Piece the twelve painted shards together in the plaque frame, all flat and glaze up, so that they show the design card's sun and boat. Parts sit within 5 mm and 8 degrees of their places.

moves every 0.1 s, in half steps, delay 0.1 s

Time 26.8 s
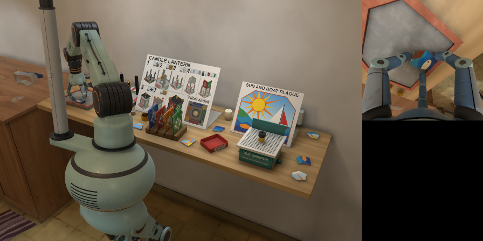C531 R358704656500600500461500408057t500463647i532519647m468519646e398598592

R503416497500510500500
R509394495500522500500
R516386492498540501500
R539398484498560501500
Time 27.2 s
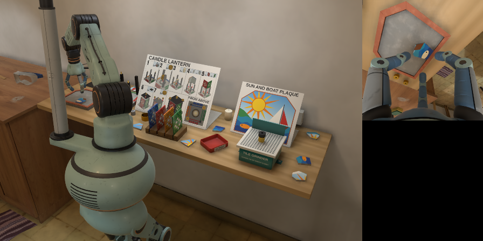C531 R359688656500600501453501412057t500463647i532519647m468519646e400588588

R574436473499578498500
R596468465499590498500
R602488463498596501500
R600498461498598501500
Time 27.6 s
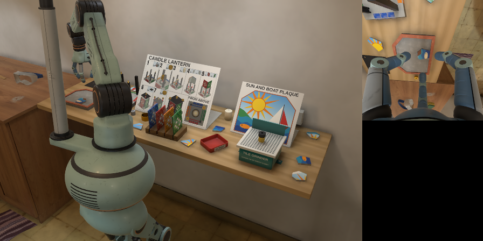C531 R372672650500600501414500449057t500463647i532519647m468519646e410573580

R597502464497596500500
R599500463499598498500
R597500464499596498500
R599500463497598500500
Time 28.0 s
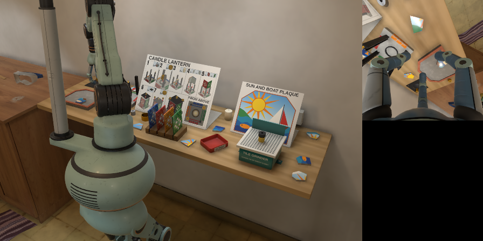C531 R394672642499600501402499520057t500463647i532519647m468519646e422563572

R596500462497596500500
R597500464499596498500
R597502464499596498500
R594502464499596498500
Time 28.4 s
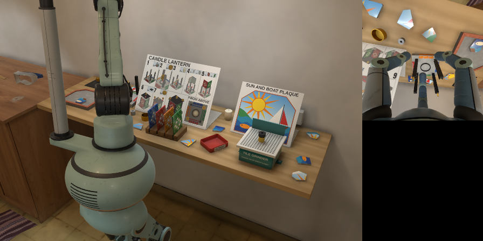C531 R415671633500600500441499581057t500463647i532519647m468519646e432556565

R596500462499598498500
R597500464500596500500
R597500464500596500500
R597500464499596498500
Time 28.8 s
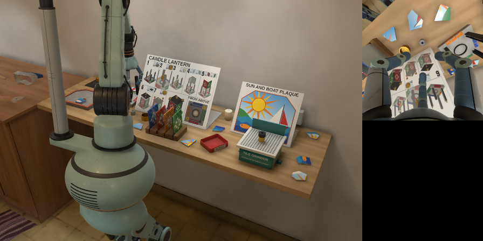C531 R436672625500600501510499599057t500463647i532519647m468519646e440552558

R596500462499596498500
R596500462499596498500
R597500464500596500500
R597500464500596500500
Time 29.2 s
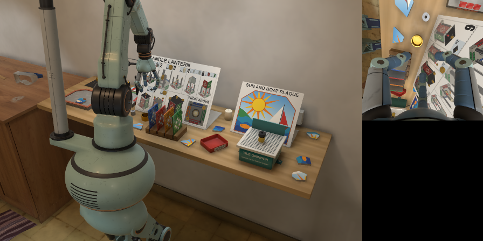C531 R458672617500600500574500567057t500463647i532519647m468519646e446550552

R597500464499596498500
R597500464499596498500
R597500464499598498500
R597500464499596498500
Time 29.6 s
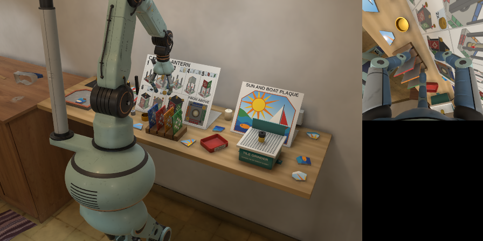C531 R479672608499600501600501499057t500463647i532519647m468519646e452550549

R596500465499594498500
R597500464499596498500
R597500464499596498500
R597500464499596498500
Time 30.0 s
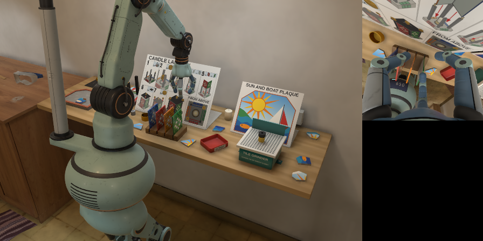C531 R500672600499600500574501432057t500463647i532519647m468519646e459551548

R600500464499598498500
R603500465499596498500
R608500461499594498500
R599524466499582498500
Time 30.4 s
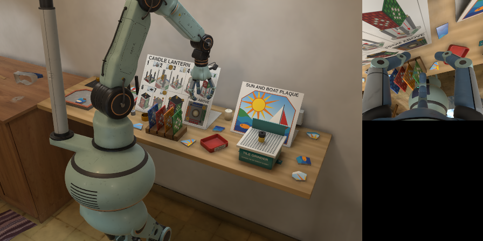C531 R522672591499600500510500400057t500463647i532519647m468519646e468554548

R575568475499568498500
R545602486499548498500
R522612495500528497500
R507608499500514497500
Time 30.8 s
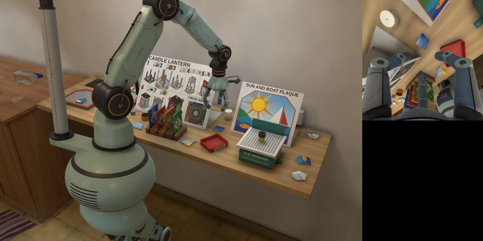C531 R538684585499600500459500409057t500463647i532519647m468519646e482563552

R501592502
R498570501
R498550501
R498528501
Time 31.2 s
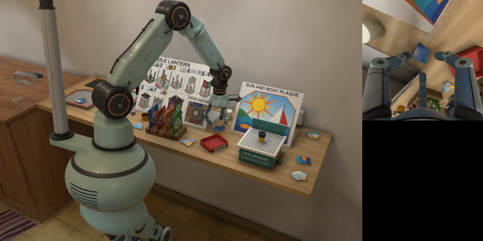C531 R539704584500600500453500412057t500463647i532519647m468519646e491573557

hold
hold
R500500500
hold
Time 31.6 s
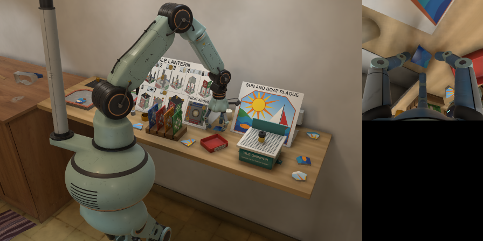C531 R539708584500600500453500412057t500463647i532519647m468519646e492575559

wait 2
R503510500t500512500i490494500m510494500
R504518499
R504514499t500512500i490494500m510494500
Rt500510500i490494500m510494500
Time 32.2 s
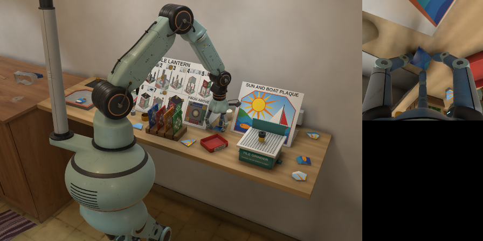C531 R539709584500600500453500412042t500472647i526515647m475515647e493576559

Rt500502498i497498498m504497498
Rt500504497i494496496m507495496
R497504497500498500500m506496496
R495502494500492500500t500507498i492496497m510495496
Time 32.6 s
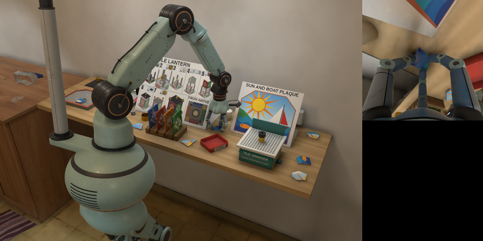C531 R540710584500600500453500412035t500476646i522512646m477513647e494576559

R491502489500480500500t500506499i491496498m511495497
R490502485498468501500t500507498i490495497m512495496
R489502483498458501500t500507498
R489504486500454500500
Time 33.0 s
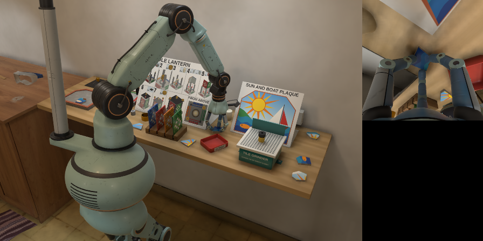C531 R538709583500600500466500406033t500477646i522511646m477512647e493575558

R491504489500462500500
R494504492498472501500
R496504495498486501500
hold
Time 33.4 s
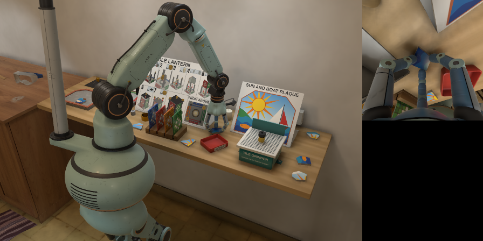C531 R537709580500600500493501400033t500477646i522511646m477512647e492574557

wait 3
R499502498t500505498i491496496m510496496
Rt500498500i498500499m503500499
Rt500490501i506505500m495504500
Rt500487501i509507500m492506500
Rt500486501i510507501m491507500
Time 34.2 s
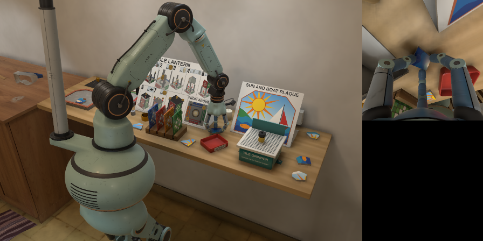C531 R536709580500600500495500400039t500473646i524513646m476513646e492574557

Rt500493500i505503500m495504500
Rt500499500m498501500
hold
R500498500
R500494500
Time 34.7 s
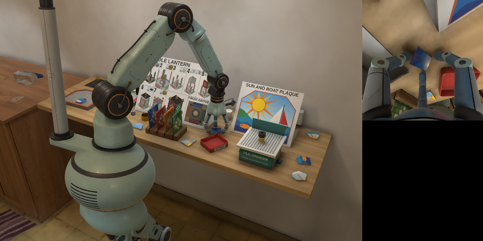C531 R536710580500600500495500400055t500464647i531518646m469518646e493574557

R501492502500510500500
R501490504500530500500
R501492504500548500500
R502494506500556500500
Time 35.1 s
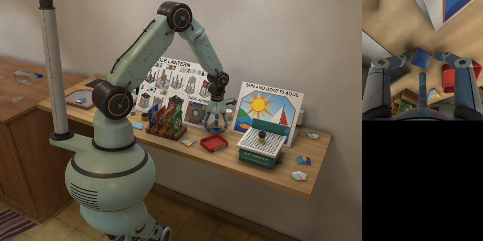C531 R536708581500600500480500402055t500464647i531518646m469518646e492573557

R501498504500546500500
R501500502500522500500
hold
hold
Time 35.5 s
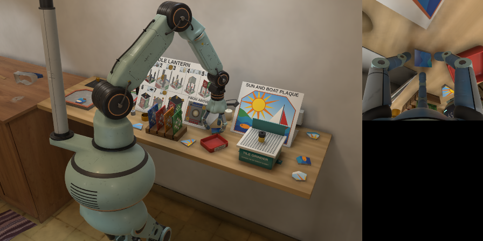C531 R537707581500600500455500411055t500464647i531518646m469518646e492573557

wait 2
R502508499t500512500i490495500m510494500
R503518497
Rt500512500i490494500m511494500
Rt500508500i490494500m510494500
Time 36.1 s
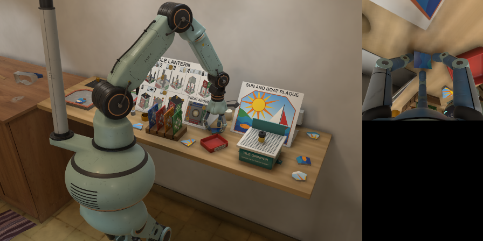C531 R537709581500600500455500411040t500473647i525515646m475514647e493574558

R500502500i495497501m500500499
Rt500507500i501501500m499500499
R500504500t500504498i495497497m506496497
R500502500t500507497i491494496m511494497
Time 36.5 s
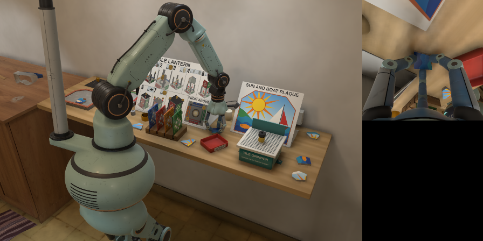C531 R537709581500600500455500411032t500478648i521513648m478513647e493575558

R499500498t500508496i488492495m513492496
R499494498m513493495
R500478500t500507496i489494495m511494495
R500456500t500506497i491494496m509495496
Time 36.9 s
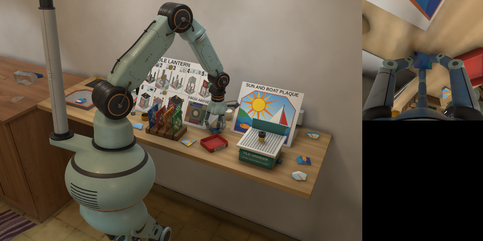C531 R537709581500600500455500411031t500478647i522513648m479511647e492574557

R496426501500498500500
R485406504500496500500
R462400513500490500500i490495496m510495496
R438402522498482501500t500508497i489494495
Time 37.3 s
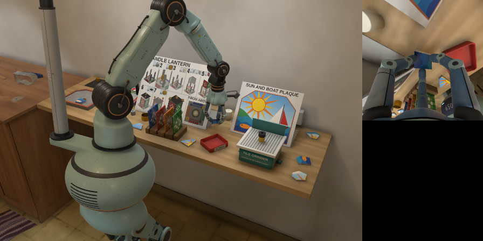C531 R536694582500600500456501410031t500478647i522512648m479511647e485566553

R413422533498470501500i488493495m512494495
R397446538498460501500t500509497
R388468543498450501500
R385484543501446502500
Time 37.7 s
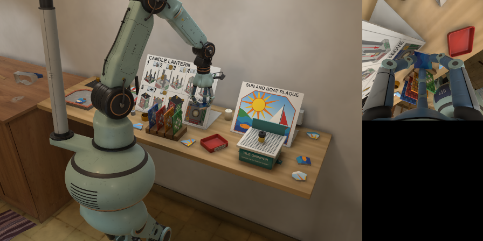C531 R519677588501600500476500403031t500478647i522512648m479511647e468554549

R380494547501442502500i487493494
R382498545500444503500
R379500545500442503500
R383502544500444503500
